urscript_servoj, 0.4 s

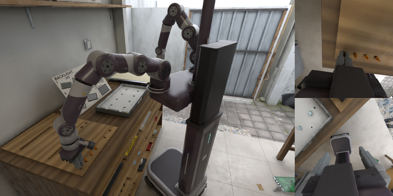R joints -17 29 1 136 0 15 17, 334 -103 152, 0 0 -100, 0 -100 0, 94. L joints 90 68 -2 79 1 36 -60, 63 681 40, 1 -1 -100, 50 -87 1, 7. Torso joints 765. Base. Camera -485 744 637, 66 -57 -50, -66 -75 -1
servoj([-0.2978, 0.4984, 0.0160, 2.3711, 0.0020, 0.2571, 0.2957]) # right
rq_move(0) # right
servoj([1.5680, 1.1820, -0.0424, 1.3750, 0.0109, 0.6363, -1.0522]) # left
rq_move(237) # left
set_torso([0.765])
set_base([0.000, 0.000, 0.0000])

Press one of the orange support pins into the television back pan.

servoj([1.4893, 0.9913, -0.0038, 1.5770, 0.0127, 0.5874, -0.9755]) # left
rq_move(255) # left
set_base([0.000, 0.000, 0.0004])
